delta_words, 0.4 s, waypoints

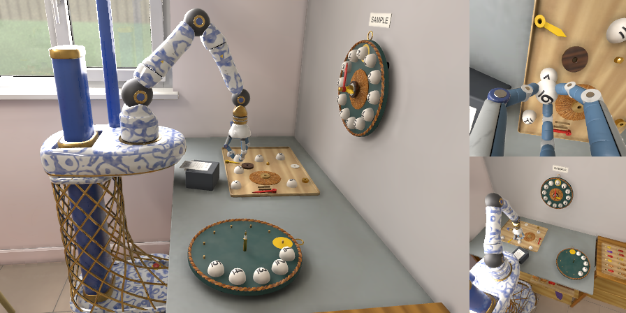R 36 579 1410, 1 100 1, 98 0 -18, 30, tips 0 -24 145, 19 11 146, -19 11 146. Base. Camera 660, 1 38 92, 100 -3 0

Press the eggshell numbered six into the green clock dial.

R left 22 up 9 near 144 ccw 8 close 15t500523488i470483479m529483480 B500500500
